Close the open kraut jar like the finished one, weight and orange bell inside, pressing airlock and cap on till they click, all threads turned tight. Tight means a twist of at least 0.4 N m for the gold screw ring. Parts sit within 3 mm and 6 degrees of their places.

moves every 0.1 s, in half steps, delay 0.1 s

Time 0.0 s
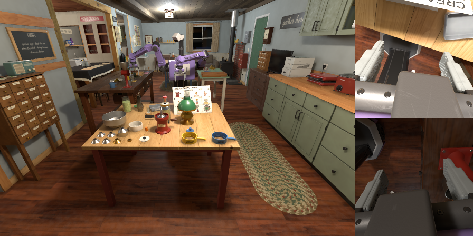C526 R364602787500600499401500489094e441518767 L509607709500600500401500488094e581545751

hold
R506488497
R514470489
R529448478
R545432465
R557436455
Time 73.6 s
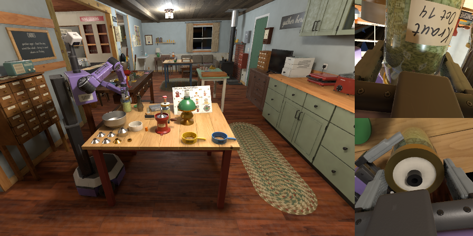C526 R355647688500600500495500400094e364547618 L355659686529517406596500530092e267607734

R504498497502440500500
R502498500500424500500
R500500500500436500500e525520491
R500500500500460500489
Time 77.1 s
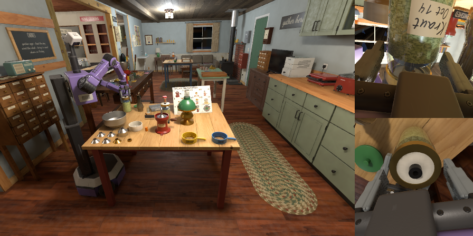C526 R357640687500600500434500424094e357539618 L353658693529519406595500530094e266606734

R590434459500492500500e543476437 L470478579537500512500
R618456446500490500500e555488433 L467472573545500514500
R633476437500490500500e561500434 L465464565550500515500
R638496434498490500500e564512437 L460456558550500515500
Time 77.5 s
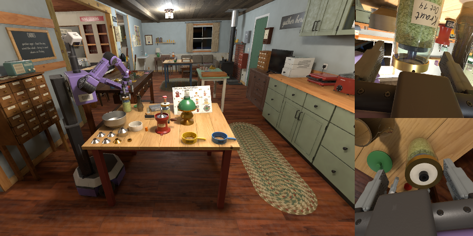C526 R370630681500600501438500422094e363535609 L348655705528537411595500530094e261598738

R640514434498490498500e563524444 L455452553552500515500
R637534436500490498500 L449448544550500515500
R633554439500490498500 L444450537552500515500
R624574443500490500500 L438450528550500515500
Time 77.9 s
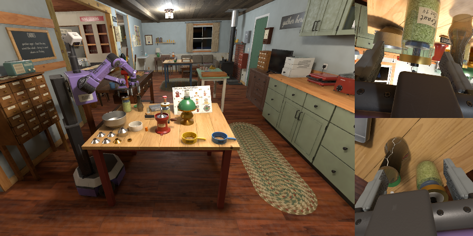C526 R391632672500600500442500418094e373538600 L342648713524561425595500530094e252587740

R616590446500490500500 L432454519552502515500
R605604450500490500500e555574488 L425462510550502515500
R594612456500490498500e550580493 L421472500550502515500
R571610467500492498500e540578499 L417488491550500517500
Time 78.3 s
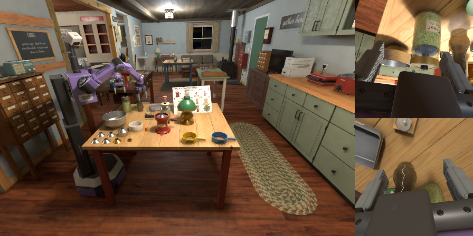C526 R408645664499600500447500415094e381547597 L331641716518580444595499530094e241579740

R549600477500492498500 L418504485552500517500
R526570487 L421524482552500517500
L429542480552500515500
L442558484550500515500
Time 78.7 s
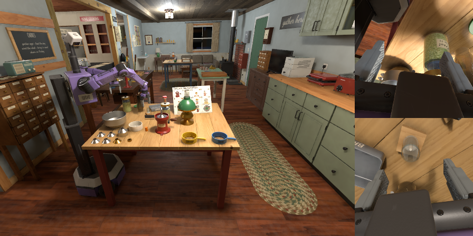C526 R416660660500600500450499413094e387558597 L319642714511594467595500530094e231576738

L455568488550500515500
L471568495545502514500
L482562499539502511500
L492542501526502507500
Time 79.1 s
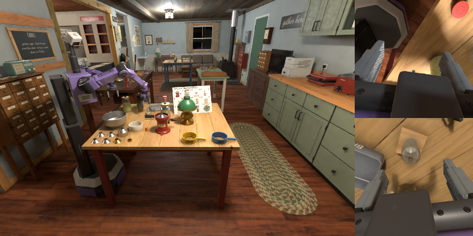C526 R416661660500600500450500413094e387559597 L312652712503600492595500530094e232575738

R500500500 L496524501
hold
hold
hold
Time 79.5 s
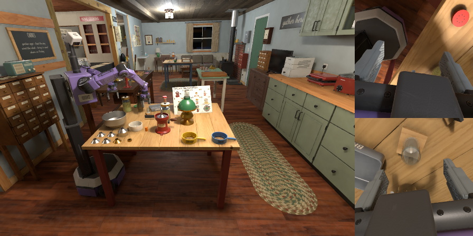C526 R416661660500600500450500413094e387559597 L311656712500600500596500529094e236575739

hold
R515508493
R528516487500500500479
R532530484
R524544487500500500479
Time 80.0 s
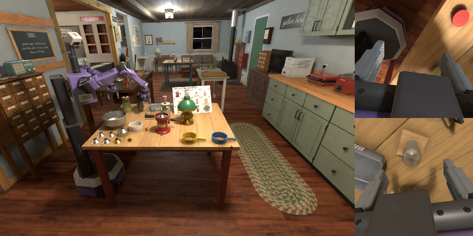C526 R418661660500600500450500413085e387560597 L311656712500600500596499529094e236575739

R513552494
R504556497500500500491
R500556500
R500554500
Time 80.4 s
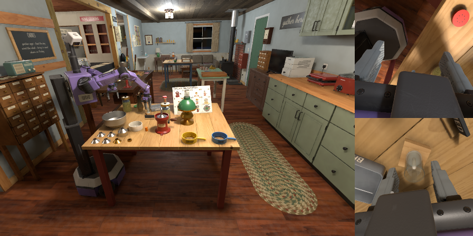C526 R421668658500600500450500413055e388565598 L311656712500600500596500529094e236575739

R500540500
hold
hold
R500502500
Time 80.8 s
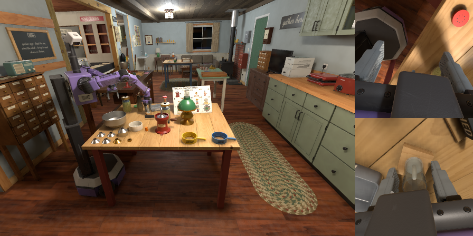C526 R421675658500600500450500413055e388570600 L311656712500600500596500529094e236575739

hold
hold
R500500500500500500469
hold
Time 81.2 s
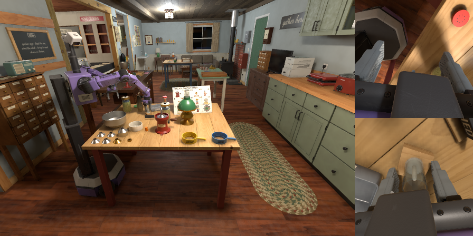C526 R421676658500600500450500413055e389570600 L311656712500600500596500529094e236575739

hold
hold
R500496500 L502496502
R500474500e502486487 L511484506500504500500
R498448500500498500500 L525470514500508500500
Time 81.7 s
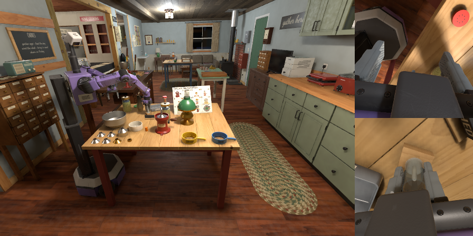C526 R421676658500600500450500413033e388570600 L311656712500600500596500529094e236575739

R487414504500492500500 L545472526500516502500
R471392509500484500500 L566484539500520502500
R451380519500478500500 L582516550500526500500
R432380527500474500500e476416480 L592548558500528500500
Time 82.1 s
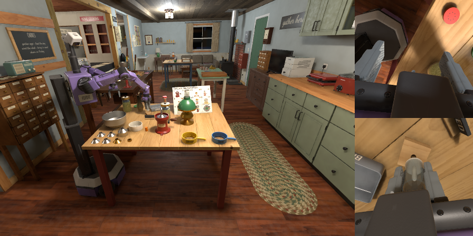C526 R420668659500600500452500412033e388563598 L315652714500600500597500525094e240573739

R414384532500472502500e473422485 L588580559500532500500e592526503
R405388536498472502500e470428489 L579600555500532500500
R399394537498472502500e464434494 L556602541500528498500
R393398538498472500500e462438501 L535592526502524498500
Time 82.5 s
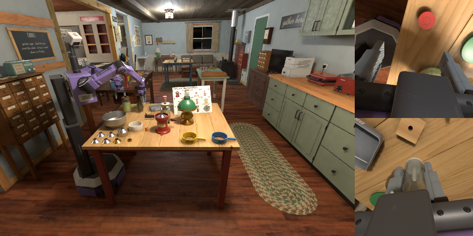C526 R408648663500600501466501406033e384550595 L330661724499600500600501508094e255574740

R389402541500472500500 L517564515
R386406543500472500500
R384414546500472502500
R381424548498472502500e456462524 L500504500
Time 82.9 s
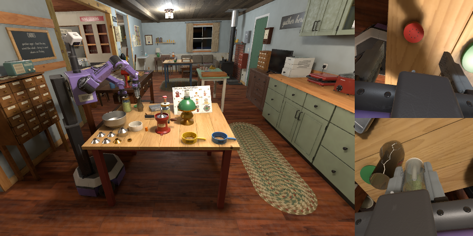C526 R392633669501600500480501402033e378541595 L334673727499600500600501498094e261580739

R378438557498472500500e455474535
R373454564500474500500e456484547
R374480568500474500500
R380502569500474502500
